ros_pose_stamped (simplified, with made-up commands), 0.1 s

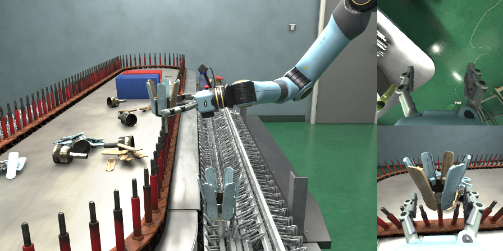R 522 -590 181, 66 -72 -19, -74 -68 1, 96. L 615 241 165, 0 0 -100, 0 100 0, 104. Camera 1160 171 417, -67 -69 -28, -72 70 -1
right_pose: {position: {x: 0.5217, y: -0.5897, z: 0.1814}, orientation: {x: 0.706, y: -0.307, z: 0.583, w: 0.258}}
right_gripper: {position: 0.0961}
left_pose: {position: {x: 0.6149, y: 0.2412, z: 0.1651}, orientation: {x: 0.000, y: -1.000, z: 0.000, w: 0.000}}
left_gripper: {position: 0.1040}

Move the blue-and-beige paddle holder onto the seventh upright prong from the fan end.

right_pose: {position: {x: 0.5293, y: -0.5979, z: 0.1798}, orientation: {x: 0.707, y: -0.307, z: 0.584, w: 0.255}}
right_gripper: {position: 0.0601}
left_pose: {position: {x: 0.6147, y: 0.2412, z: 0.1652}, orientation: {x: 0.000, y: -1.000, z: 0.000, w: 0.000}}
